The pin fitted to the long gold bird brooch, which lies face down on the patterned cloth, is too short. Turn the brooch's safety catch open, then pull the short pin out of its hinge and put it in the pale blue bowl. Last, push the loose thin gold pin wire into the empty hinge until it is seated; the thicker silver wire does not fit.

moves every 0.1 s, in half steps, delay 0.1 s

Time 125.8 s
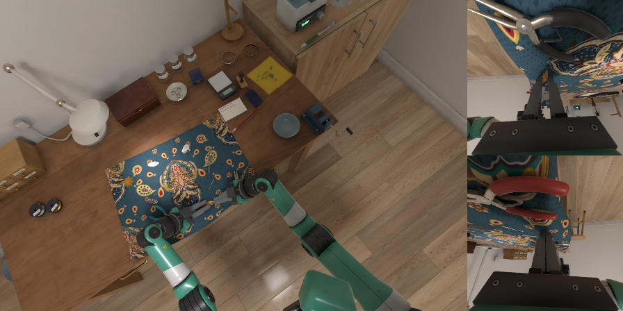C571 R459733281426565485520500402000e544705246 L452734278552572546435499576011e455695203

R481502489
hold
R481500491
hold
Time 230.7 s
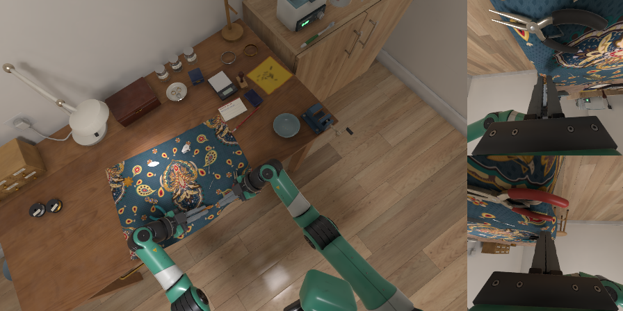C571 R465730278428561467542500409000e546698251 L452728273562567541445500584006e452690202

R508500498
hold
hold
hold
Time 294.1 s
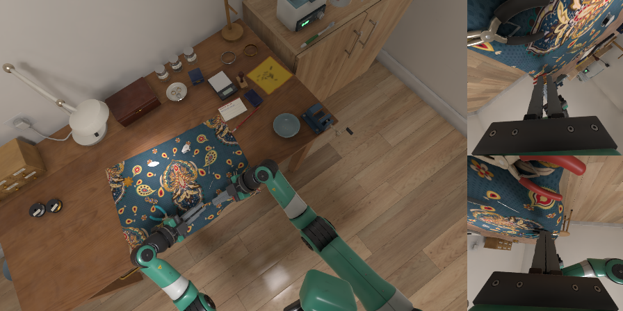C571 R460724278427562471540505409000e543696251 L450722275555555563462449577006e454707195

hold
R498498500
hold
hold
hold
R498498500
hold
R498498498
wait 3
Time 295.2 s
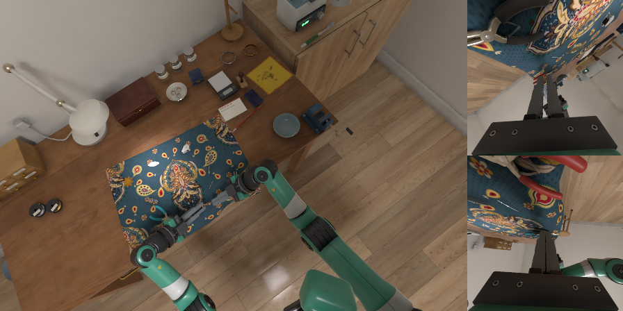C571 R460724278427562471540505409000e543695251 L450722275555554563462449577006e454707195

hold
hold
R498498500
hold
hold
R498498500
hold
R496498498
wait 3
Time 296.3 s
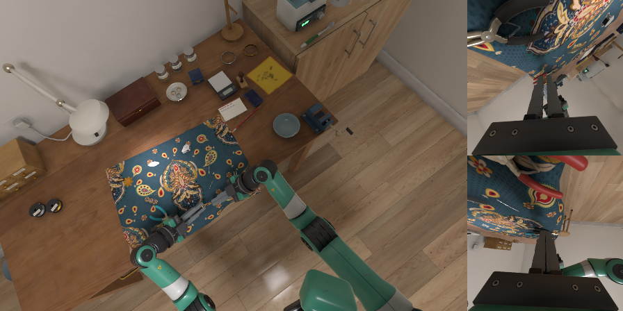C571 R459724278427562471540505409000e542695251 L450722275555554563462449577006e454707195

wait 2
R500498500
hold
R502500502
R502500502
R504500502
R504500502
hold
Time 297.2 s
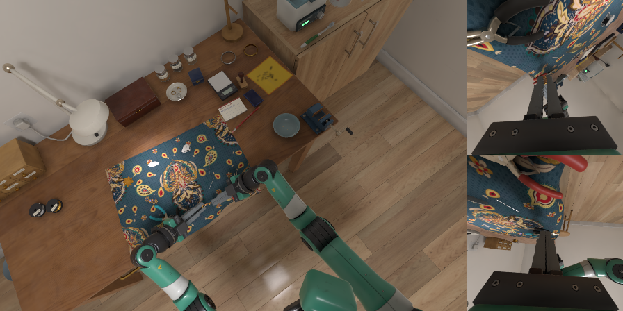C571 R460724278427562471540505409000e543695251 L450722275555554563463449577006e454707195

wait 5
R502500502
hold
hold
R502498502
R502498502
hold
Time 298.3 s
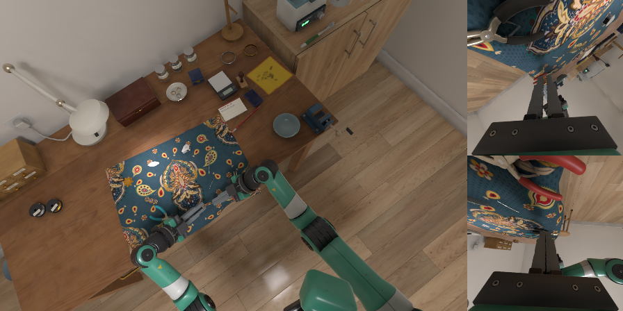C571 R460724278427562471540505409000e543696251 L451722275555555563463449577006e454707195

hold
hold
hold
hold
R500498500
R498498500500500498500
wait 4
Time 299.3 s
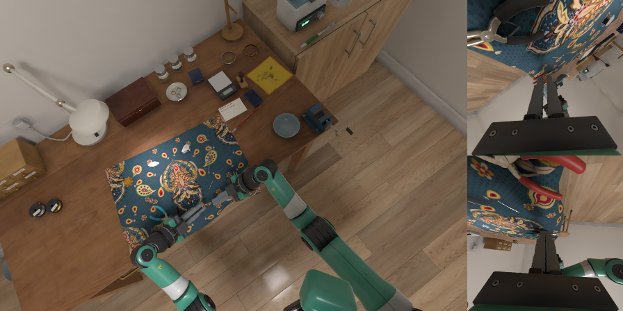C571 R460724278427563471540505409000e543695251 L450722275555554563462449577006e454707195

hold
hold
hold
R500498500
hold
R498498498
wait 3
R498498500
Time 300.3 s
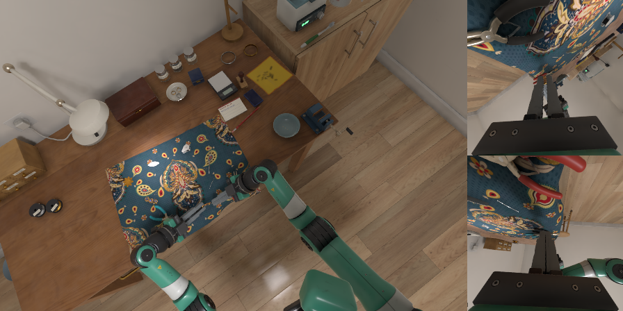C571 R460724278428563471540505409000e542695251 L450722275555554563463449577006e454707195

hold
R498498500
R498498498
hold
R498498498
hold
R498498500
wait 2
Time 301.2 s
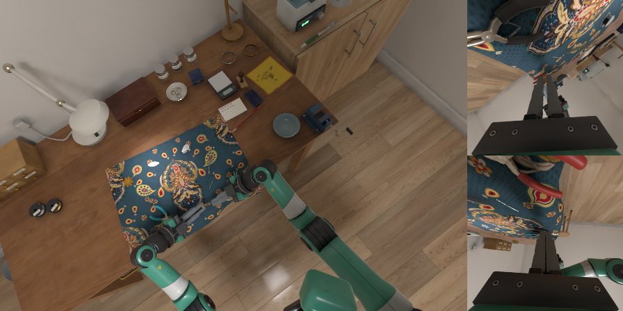C571 R459724278428563471540505409000e542695251 L450722275555554563463449577006e454707195

hold
hold
R498498498
hold
R496498498
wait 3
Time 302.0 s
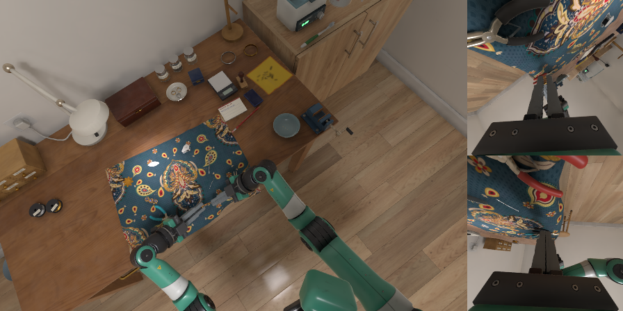C571 R459724278428563471540505409000e542694251 L450722275555554563462449577006e454707195

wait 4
R500498500
R502498500
R504500502
R504500502
R504500502
hold
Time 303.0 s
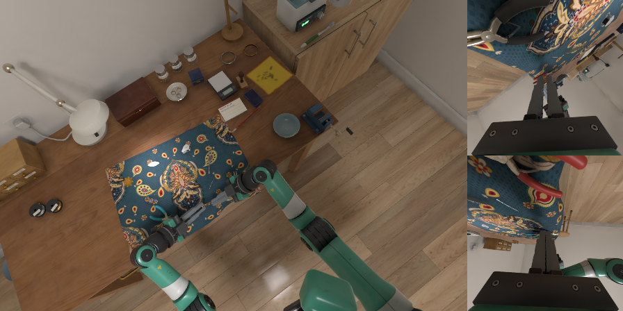C571 R459724278428563471540505409000e542695251 L450722275555554563463449577006e454707195

hold
hold
R502500502500500500512
hold
hold
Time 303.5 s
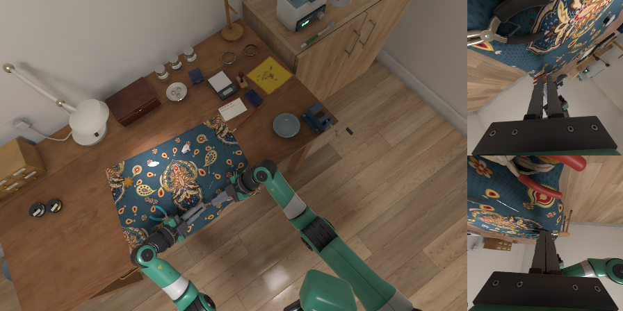C571 R460724278427563471540505409000e542695251 L451722275555554563463449577006e454707195

R500500500
hold
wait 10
R500500500500500500488
hold
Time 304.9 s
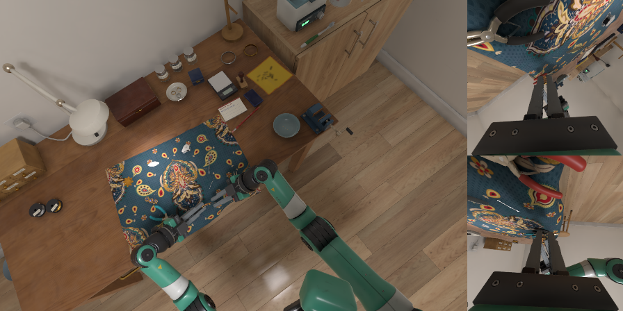C571 R460724278427563471540505409012e542695251 L450722275555555563463449577006e454707195

hold
hold
hold
hold
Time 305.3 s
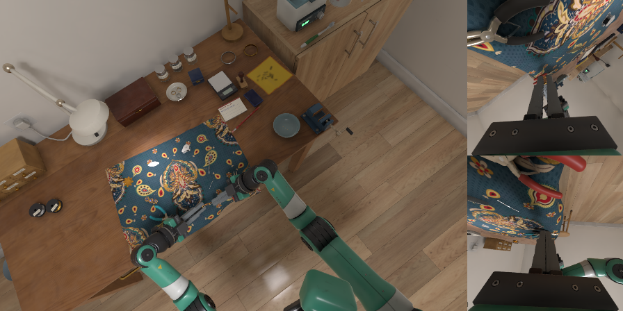C571 R460724278427563471540505409000e542695251 L450722275555555563463449577006e454707195

hold
hold
hold
hold
hold
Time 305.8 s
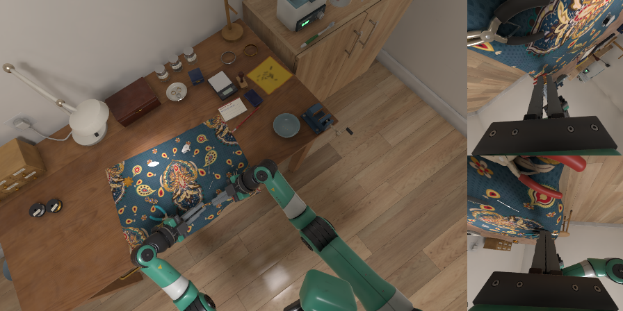C571 R460724278427563471540505409000e542695251 L450722275555555563463449577006e454707195

hold
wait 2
R500500498
hold
R498500498
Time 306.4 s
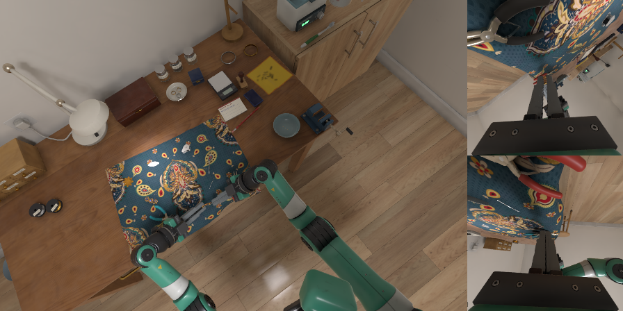C571 R460724278427563471540505409000e542695251 L450722275555555563463449577006e454707195

hold
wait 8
R498500500
hold
hold
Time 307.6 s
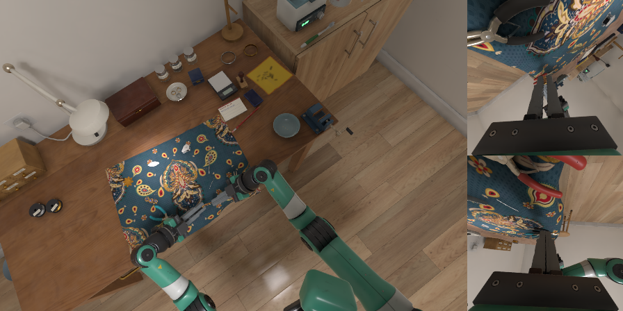C571 R459724278427563471540505409000e542695251 L450723275555555563463449577006e454707195

hold
hold
hold
R500500500
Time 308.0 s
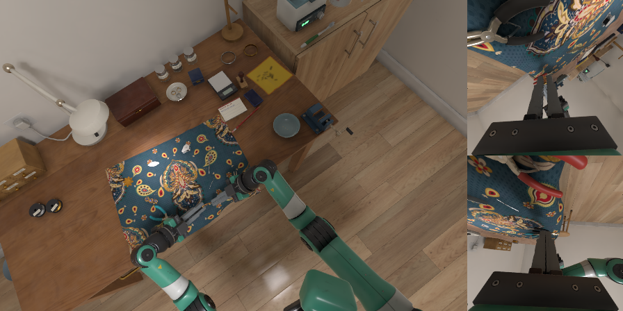C571 R459723278427563471540505409000e542695251 L450723275555555563463449577006e454707195

hold
R502500500
hold
hold
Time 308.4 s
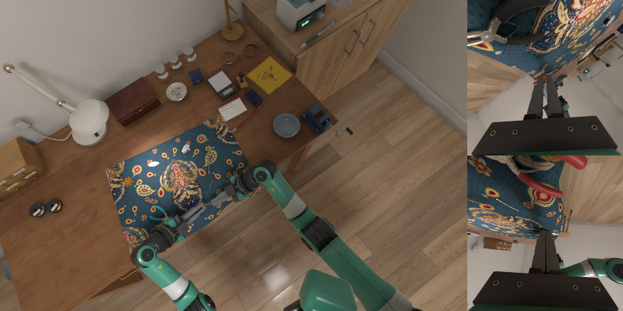C571 R459723278427563471540505409000e542695251 L450722275555555563463449577006e454707195

hold
R502500502
hold
hold
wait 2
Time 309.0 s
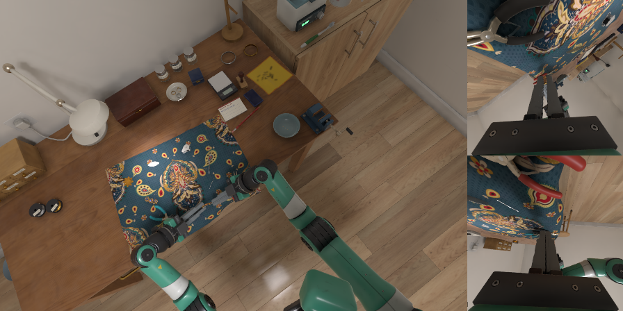C571 R460724278427563471540505409000e542695251 L451722275555555563463449577006e454707195

R502500500
hold
R504502502
hold
hold
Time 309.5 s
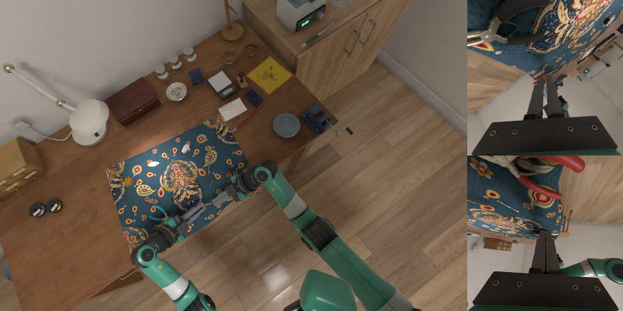C571 R460724278427563471540505409000e543695251 L450722275555555563463449577006e454707195

R502500502
hold
hold
R502500500
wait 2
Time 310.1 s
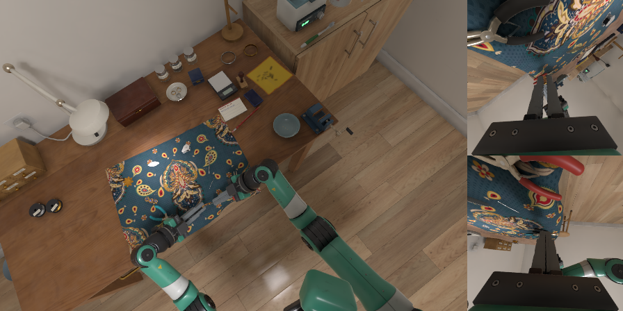C571 R460724278427563471540505409000e543695251 L450722275555555563463449577006e454707195

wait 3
R498500500
hold
hold
R498498498
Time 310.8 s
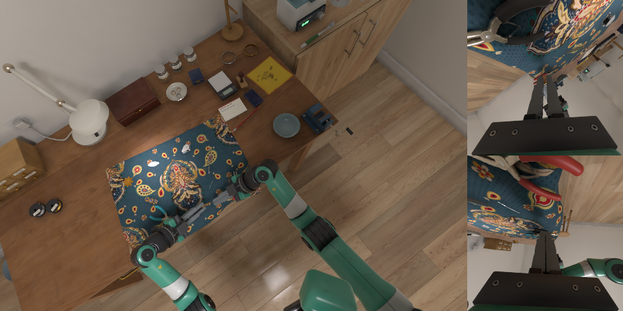C571 R460724278427563471540505409000e543696251 L450723275555555563463449577006e454707195

hold
R498498498
R498500498
R496500498
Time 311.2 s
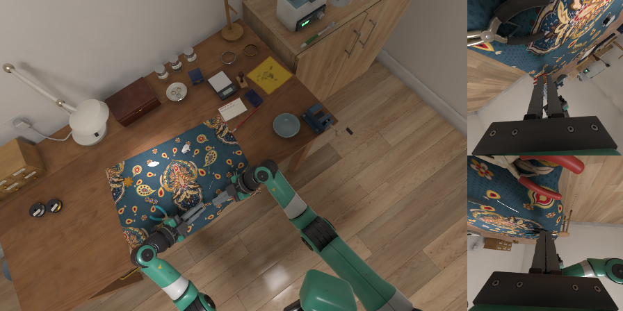C571 R460724278427563471540505409000e543695251 L450722275555555563463449577006e454707195

hold
hold
hold
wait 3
R500500500508504504500
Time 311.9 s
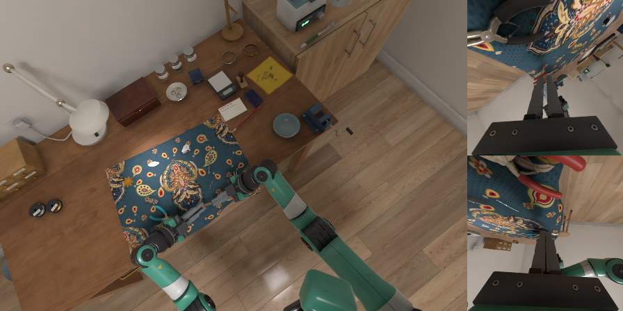C571 R460724278427563471540505409000e542695251 L450722275555555563463449577006e454707195

R500500500519506509500
R500500500525508511500
R500500500527508512500
R500500500527508514500
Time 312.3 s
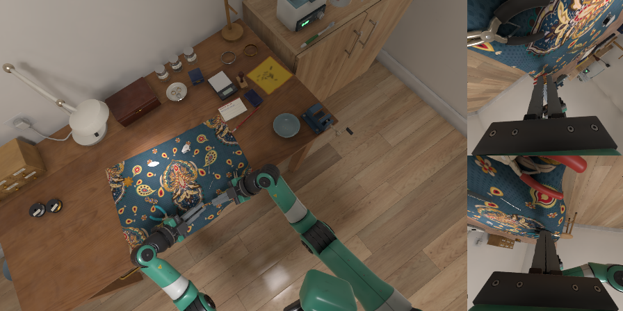C571 R460724278424562479537515408000e544701248 L450723275555555563463449577006e454707195

R500500500529508514500
R500500500529508514500
R500500500527508512500
R500500500519506509500
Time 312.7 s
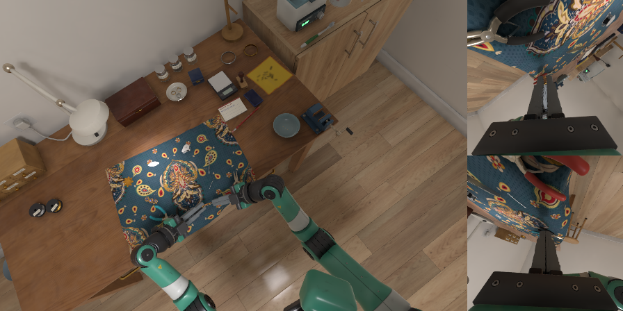C571 R460724278419558492532531410000e546711243 L451723275555555563463449577006e454707195

hold
hold
R500500500502500502500
hold
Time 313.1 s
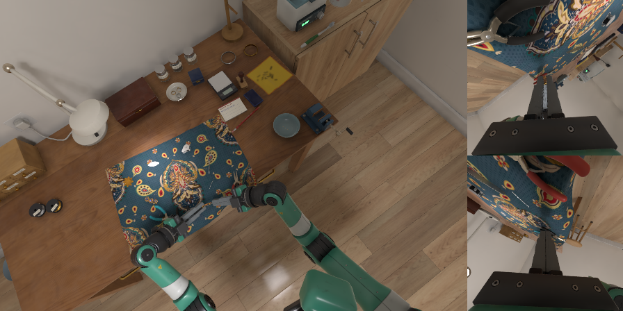C571 R460724278417556497529538412000e547715240 L451722275555555563463449577006e454707195

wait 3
R498500500
hold
R498500498
hold
R498500498
hold
hold
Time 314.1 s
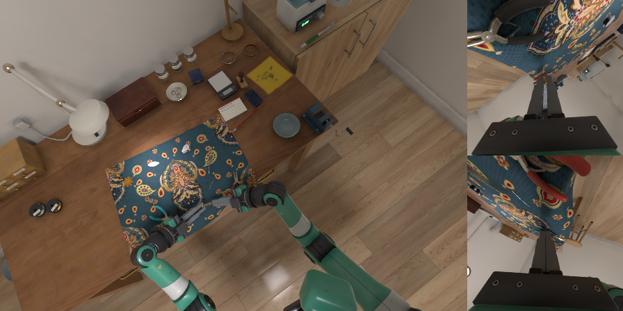C571 R459724278417556497529538412000e547716240 L450722275555555563463449577006e454707195

hold
hold
hold
R498500498
R496500498
R496498496
R494498496
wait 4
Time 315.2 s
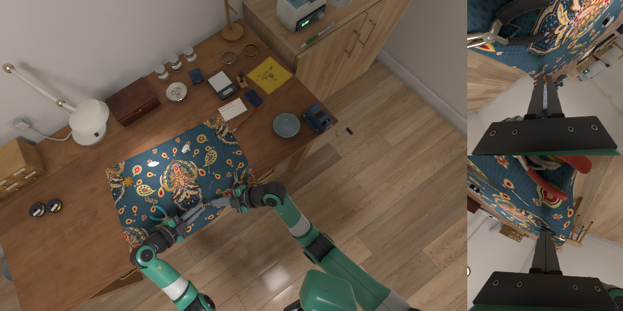C571 R459723278417556498528538412000e547715240 L450722275555555563463449577006e454707195

R494498496
R492498496
hold
R492498496
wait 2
R492498494
hold
R490498495
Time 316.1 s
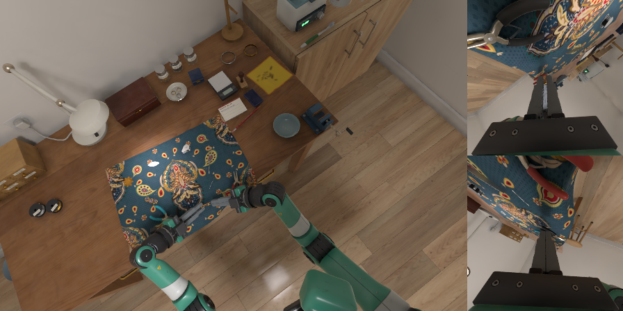C571 R459723278417556498528538412000e546715240 L450722275555555563463449577006e454707195

R490496495
R490496495
hold
hold
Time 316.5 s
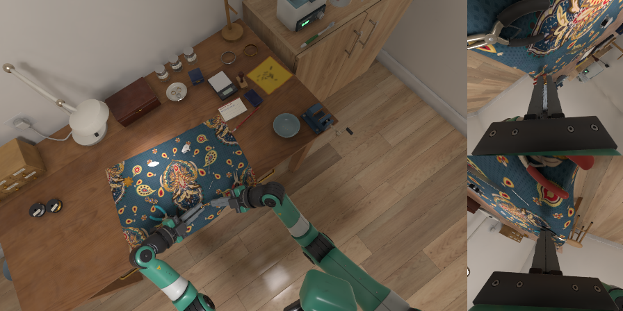C571 R458723277418557498528538412000e546715240 L449722275555555563463449577006e454707195

hold
R492498494
hold
R490498495
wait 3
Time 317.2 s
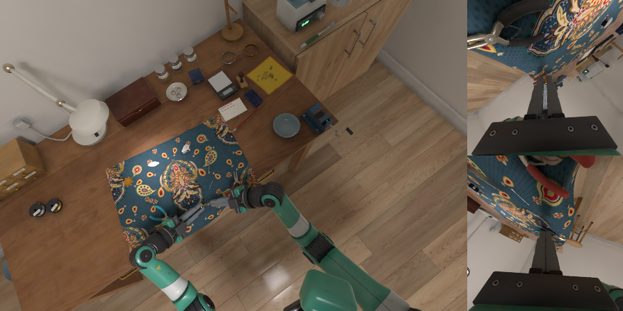C571 R458723277418557498528538412000e546715240 L449722275555555563463449577006e454707195

hold
R496498496
R498500498
R502500500
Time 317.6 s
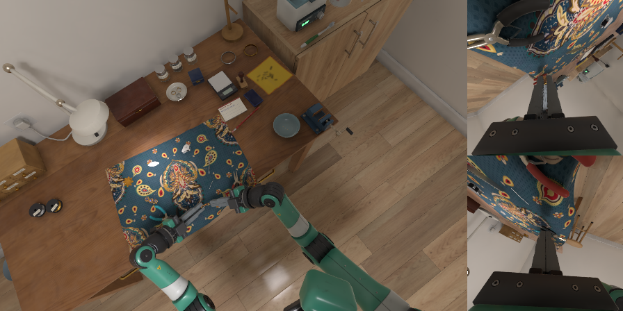C571 R458723277418557498528538412000e546715240 L450722275555555563463449577006e454707195

R504500500
R504502502
R506502502
hold
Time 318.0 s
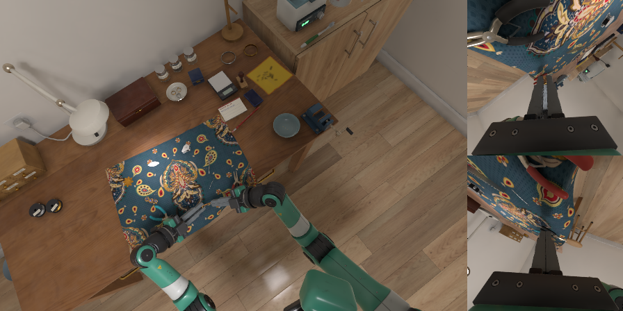C571 R459723277417556498529538412000e546715240 L450722275555555563463449577006e454707195

hold
hold
hold
R502500500492498494500
R502500500483494491500
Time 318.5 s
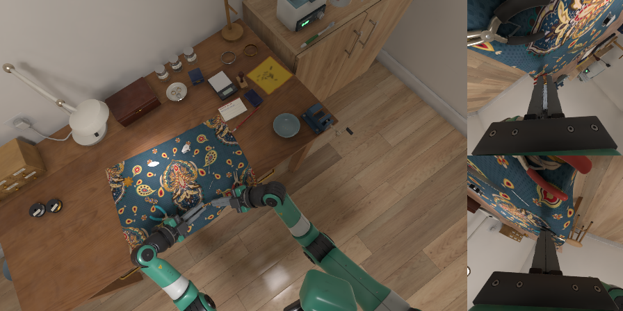C571 R459723278417556497528538412000e547716240 L451723275555555563463449577006e454707195

R502500502475492487500
R502500502473492488500
R502500500471492486500
R502500500471492486500
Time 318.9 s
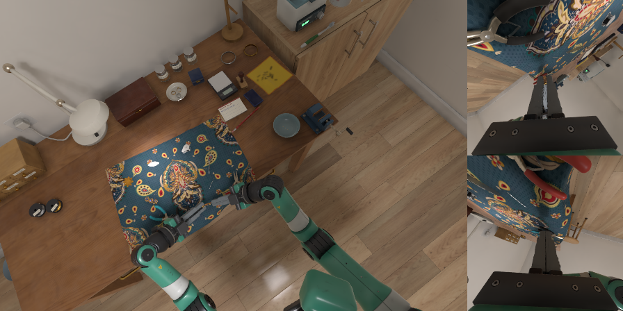C571 R459724278420559489533527410000e545710244 L451723276555555563463449577006e454707195

R500500500471492486500
R500500500473492488500
R500500500481494491500
hold
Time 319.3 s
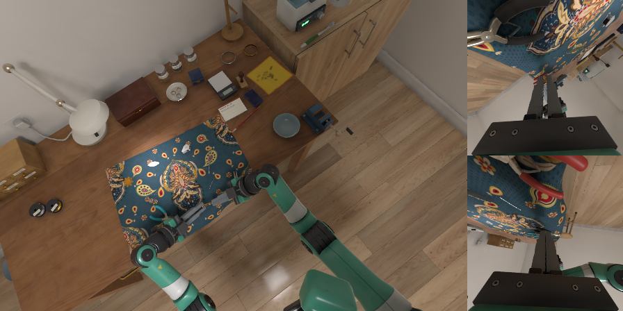C571 R459724278426562476539511408000e543700249 L450723275555555563463449577006e454707195

hold
R500500500
hold
hold
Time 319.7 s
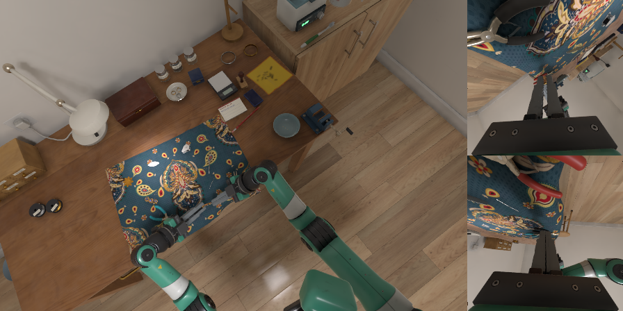C571 R459724278427563472540506409000e542696250 L450722275555555563463449577006e454707195

hold
R502500500
R502500502
R504500502
hold
R504500502
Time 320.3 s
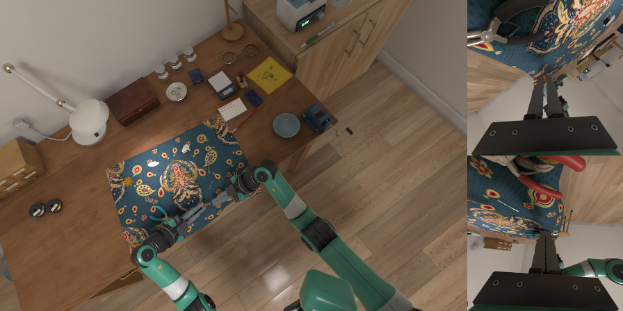C571 R460724278427563472540506409000e543696250 L451722275555555563463449577006e454707195

hold
R502502502
hold
hold
hold
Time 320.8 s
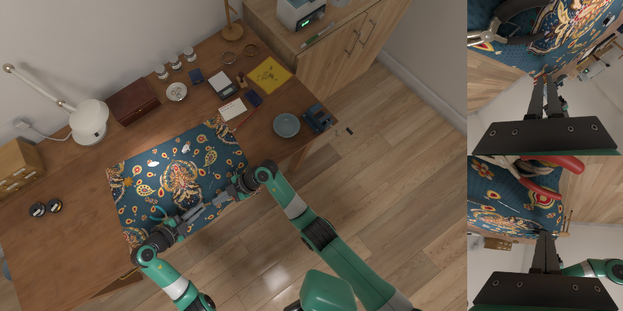C571 R460724278427563472540506409000e543696251 L450722275555555563463449577006e454707195

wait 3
R498498498
R496498498
hold
R496498498
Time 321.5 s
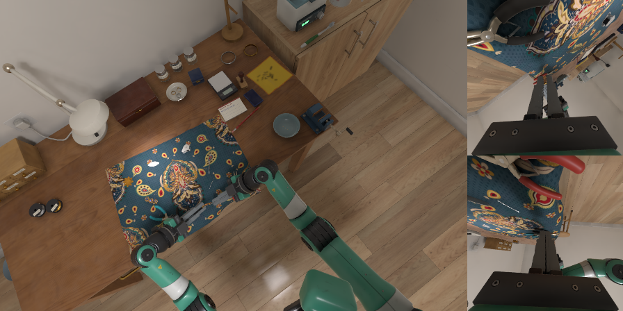C571 R460724278427563472540506409000e543696251 L451722275555555563463449577006e454707195

hold
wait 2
R498500498500500500512
hold
hold
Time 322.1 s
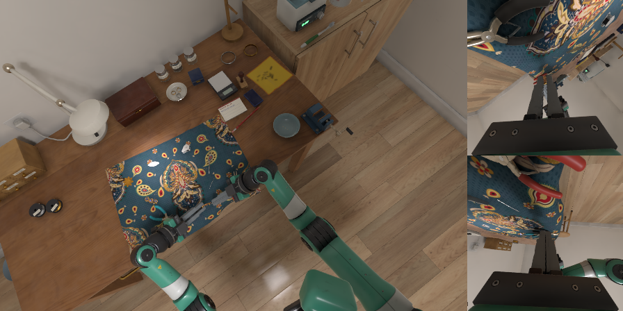C571 R460723278427563472540506409001e542696250 L450722275555555563463449577006e454707195

hold
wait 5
R502500502
R504500502
R508502504
